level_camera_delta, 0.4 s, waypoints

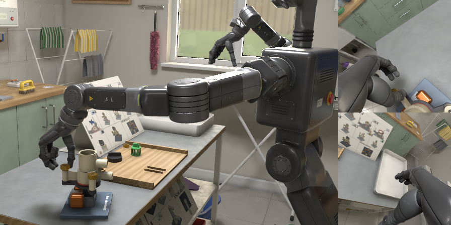R 236 170 1681, 0 100 0, -79 0 61, 96, tips 15 -12 123, 21 106 124, 4 106 125, -13 107 122, -28 104 102. L -293 414 1052, 14 99 1, 96 -14 -24, 31, tips 20 -24 125, 24 -71 125, 6 -70 125, -10 -41 66, -22 -40 59. Base. Camera 539, 1 23 97, 100 -4 0

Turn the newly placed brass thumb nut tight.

R500500499 L497500477500500500505t494504499i500500500m500500500r500500499l501500499 B500500500
